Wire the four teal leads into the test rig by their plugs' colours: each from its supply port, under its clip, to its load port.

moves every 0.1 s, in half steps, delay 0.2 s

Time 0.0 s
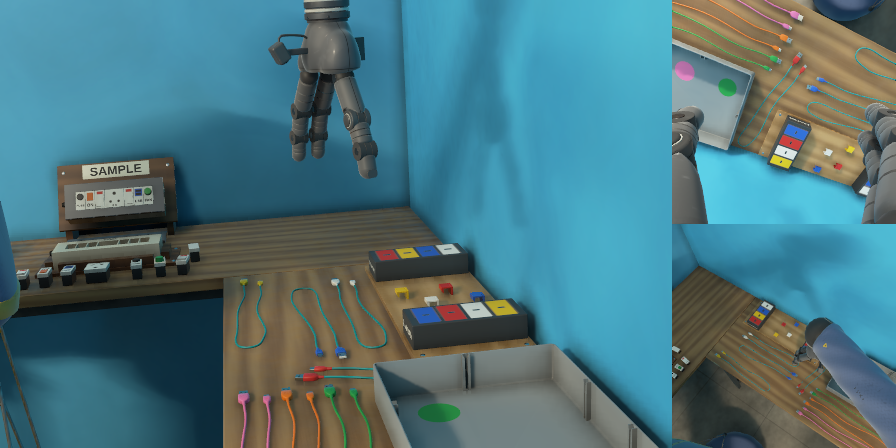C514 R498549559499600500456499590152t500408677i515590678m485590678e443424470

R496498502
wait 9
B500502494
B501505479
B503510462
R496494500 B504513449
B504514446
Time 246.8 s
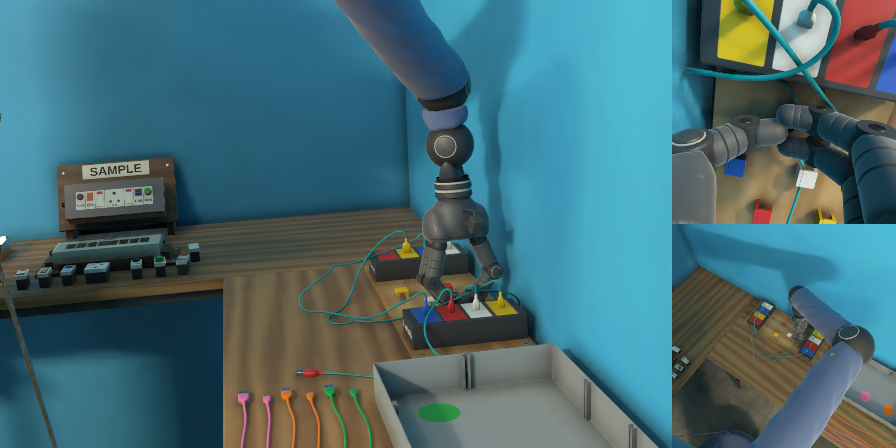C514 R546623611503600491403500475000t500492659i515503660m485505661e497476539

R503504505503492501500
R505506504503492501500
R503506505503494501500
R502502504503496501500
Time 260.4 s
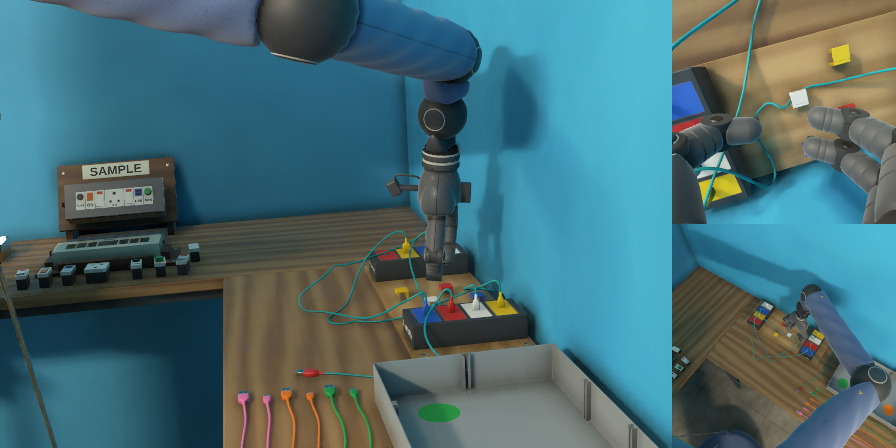C514 R537609616495599513528489595038t500469659i515529660m485529660e491499513

R508506476497584513500e487530484
R505506479498578510500e490526485
R503502485499560507500e492522488
R503500492498538505500
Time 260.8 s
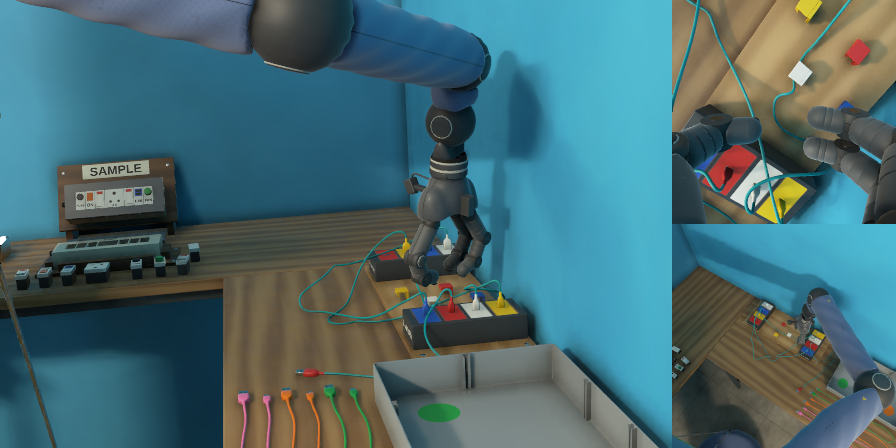C514 R539611612495599515575494566038t500469659i515529660m485529660e489501508

R501498497499518503500
hold
hold
R490520516
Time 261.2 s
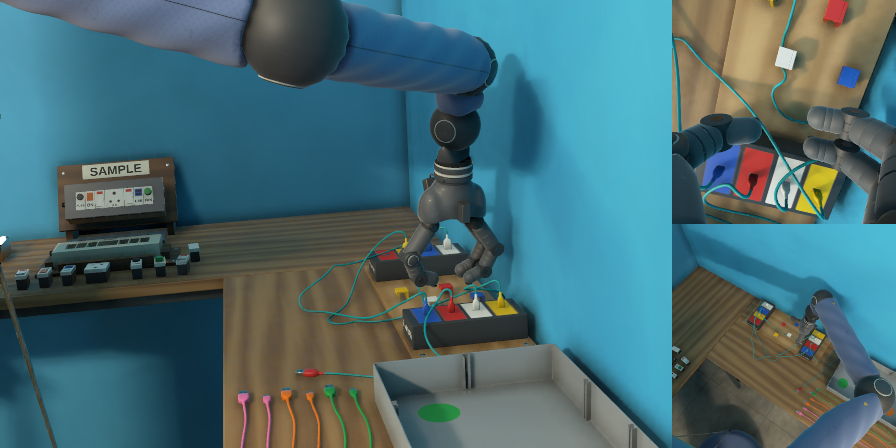C514 R541612609495599516595500532038t500469659i515529660m485529660e488504506

R484544531
R484552531
R490544521
R493536508
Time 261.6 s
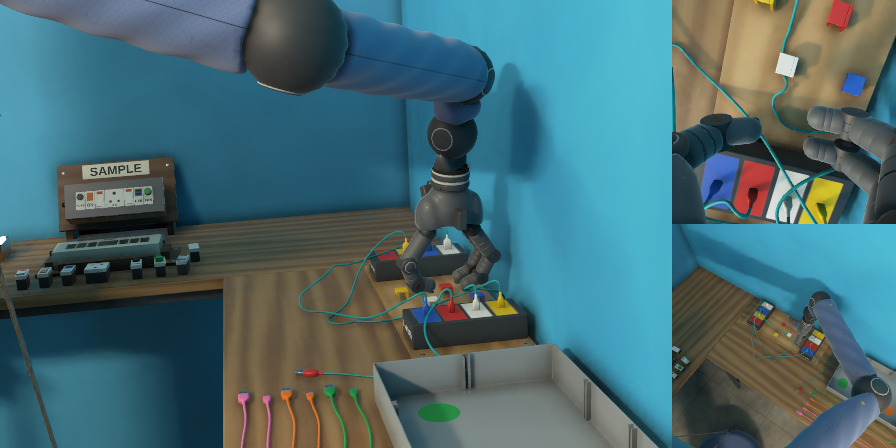C514 R539617611495599516595500532038t500469659i515529660m485529660e487507509

R495530503
R498514501
R498504501t500504499i500496500m500496500
R501498502t500505499i500495500
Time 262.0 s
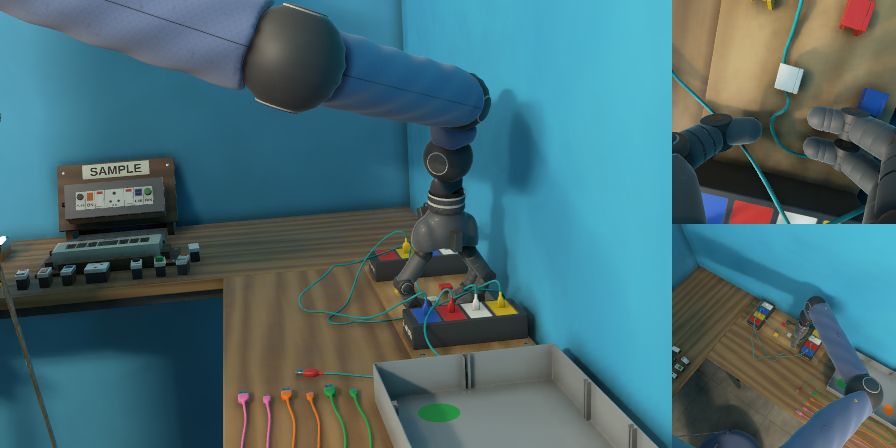C514 R538625614495599516595500532038t500469659i515529660m485529660e486512512

R503498501m500495500
R504496500t500503500i500495500m500496500
R504496500t500502500i500495500m500496500
R504496500t500502500i500495500m500496500
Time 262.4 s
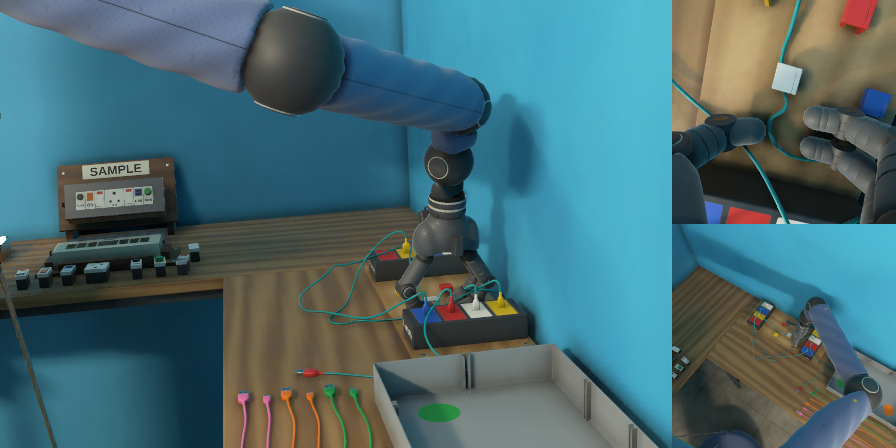C514 R539626614495599516595500532031t500472658i515526660m485526660e486513512

R503496501t500503500i500495500m500496500
R504496503t500504500i500495500m500496500
R504496503t500504500i500495500m500496500
R504496500t500504500i500495500m500496500
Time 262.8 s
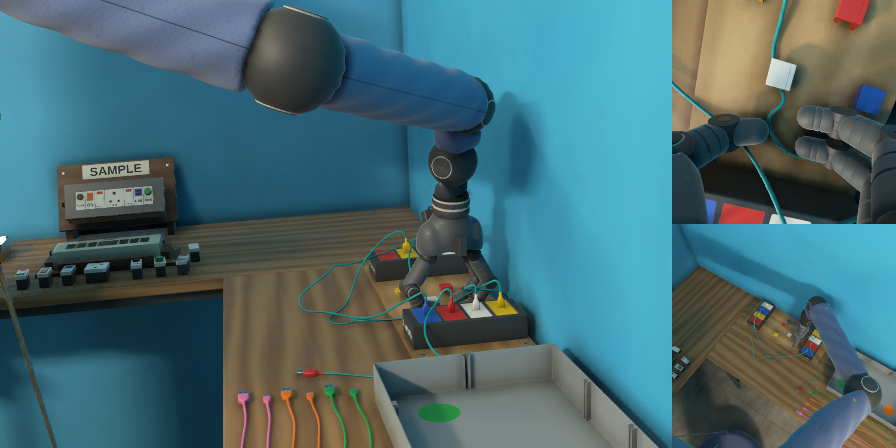C514 R540626614495599516595500532024t500475658i515521660m485522660e486512513

R504498500t500504500i500495500m500496500
Rt500504500i500495500m500496500
Rt500504500i500495500m500496500
Rt500504500i500495500m500496500
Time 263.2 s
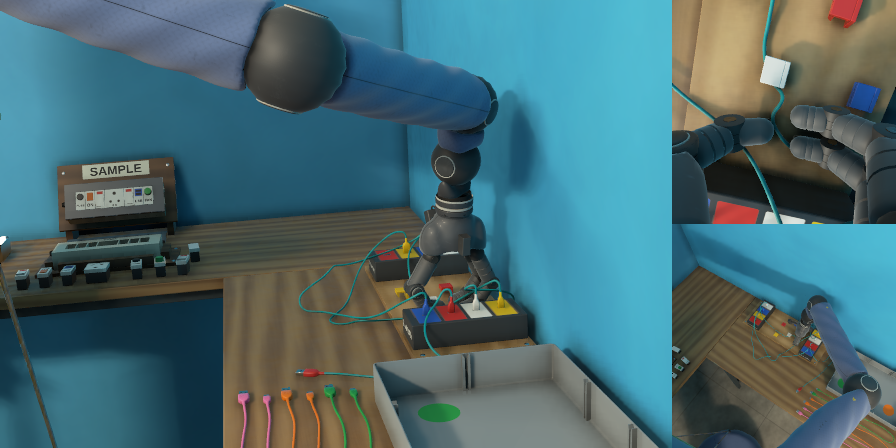C514 R541626614495599516595500532014t500479659i515515660m485517660e487512514

Rt500505500i500495500m500496500
Ri500495500m500495500
Rt500505499i500495500m500495500
Rt500505499i500496500m500495500
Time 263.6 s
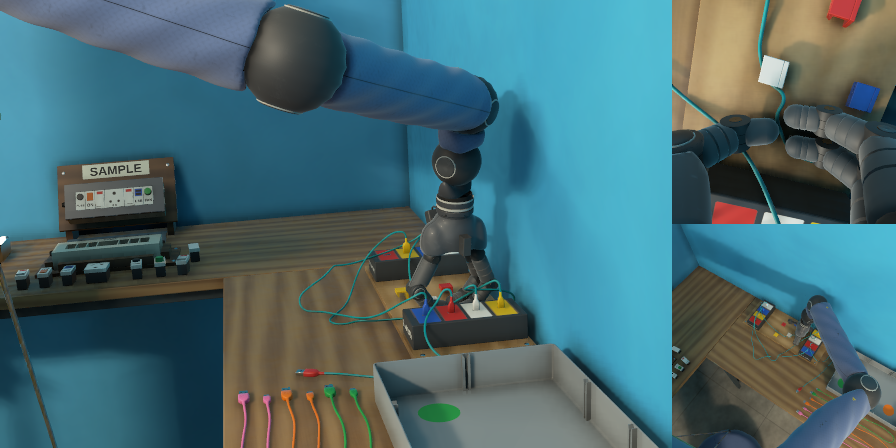C514 R542626614495599516595500532005t500484659i515509660m485513660e487512514

Rt500505500m500495500
Rt500505500m500495500
Rt500505500m500495500
Rt500506499
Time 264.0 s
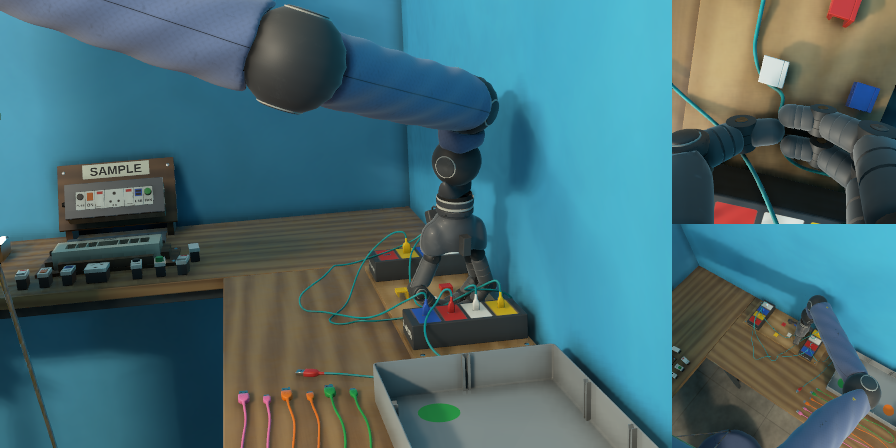C514 R542626614495599516595500532000t500489659i515505661m485507660e487512514

Rt500502498m500498499
Rt500504496i500495497m500496497
Rt500504496
R499496498498502501500
R500496496497506499500
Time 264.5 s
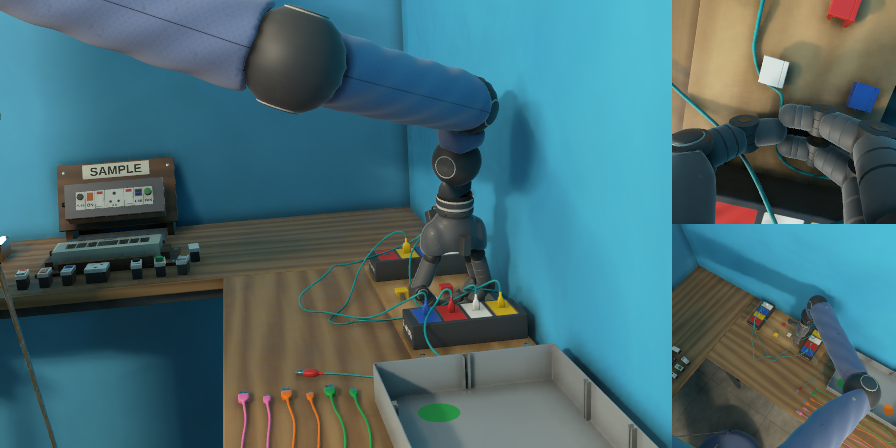C514 R542626614495599516595500532000t500491660i515505661m485505661e487512514

R502496490494512496500
R503496485489516497500e505492511
R505494484487518497500
R503494485487518496500
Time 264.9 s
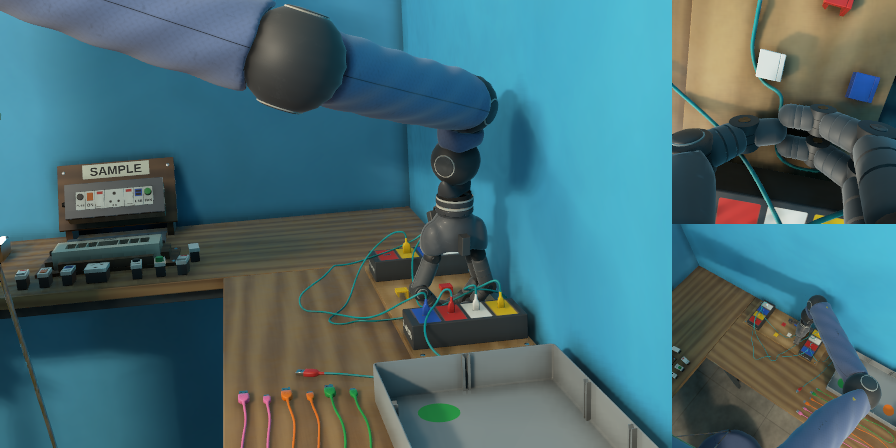C514 R542626613496599514596500528000t500491660i515505661m485504660e487512514

R500498487487514497500
R500498491490510498500
hold
hold
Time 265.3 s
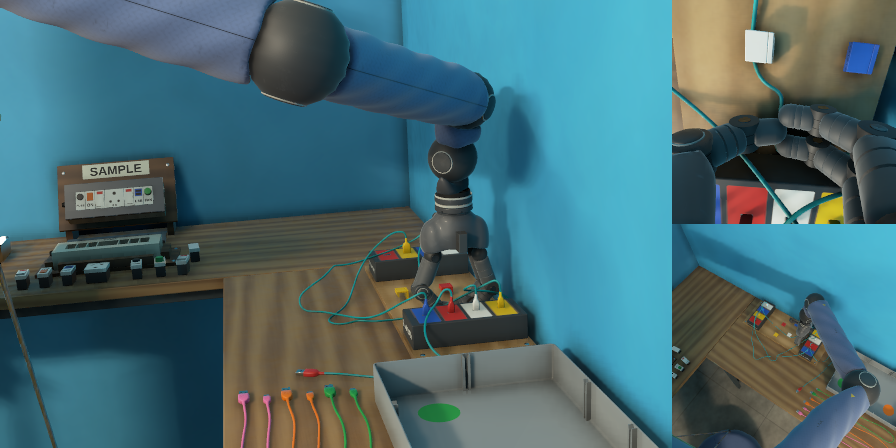C514 R543626609499600506599500516000t500491660i515505661m485504660e488510516

R491496500497498499500e502496508
R482496500496494500500e506482508
R476494501496490500500e509476509
R475488504495488498500e509476509
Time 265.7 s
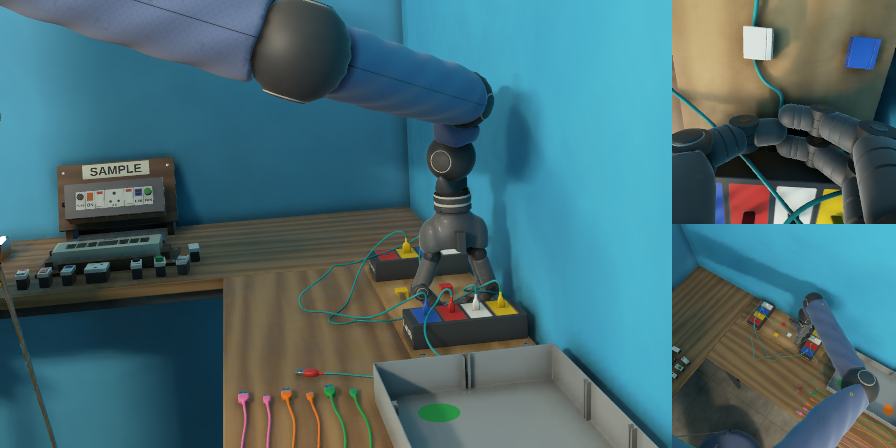C514 R543626608500600502599500514000t500491660i515505661m485504660e488510517

R482478505495490498500e512466510
R491470505e516456514
R500464504496498500500
R502466504496500500500
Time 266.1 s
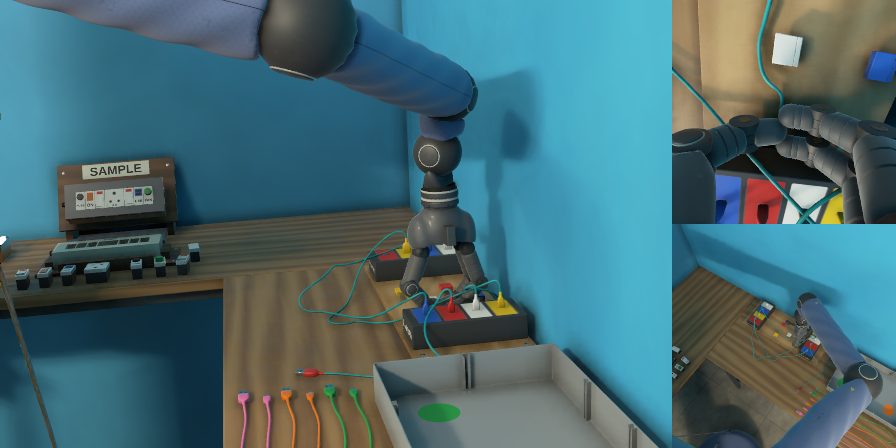C514 R539624608501600499598499521000t500491660i515505661m485504660e490503518

R500476504e506486517
R499482503497500499500e507480514
hold
R496494502498500501500
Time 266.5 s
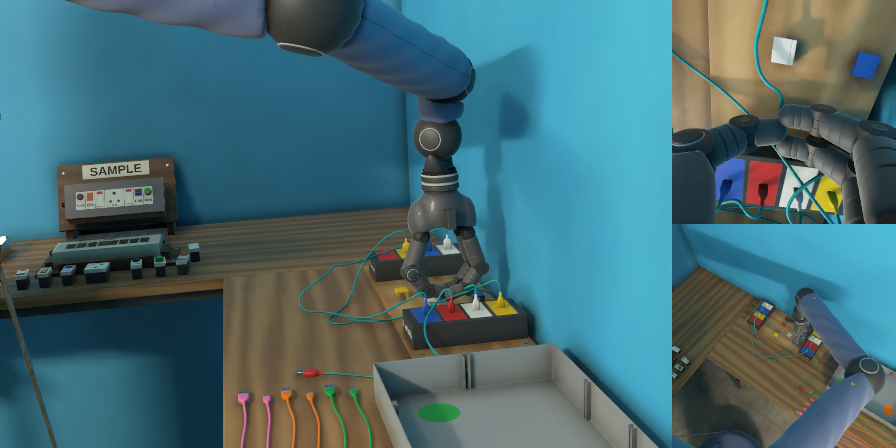C514 R540618609501600497598500522000t500491660i515504661m485504660e492497520

hold
hold
R505490502498500496500
R513480503496500493500
